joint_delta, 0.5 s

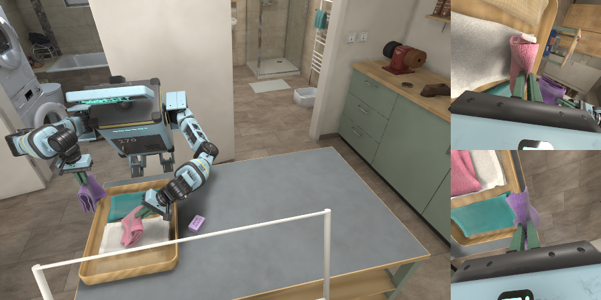R joints 138 28 -83 89 -75 106 -118, 525 -133 199, -1 -1 -100, 3 -100 1, 7. L joints 106 25 -54 61 109 -77 32, 665 86 115, 3 -81 -58, 3 -58 82, 7. Torso joints 337. Base. Camera 1361 363 910, -80 8 -60, 13 99 -4

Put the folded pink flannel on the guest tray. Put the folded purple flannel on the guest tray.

R500500500500500500501497 L491509505499503496488498
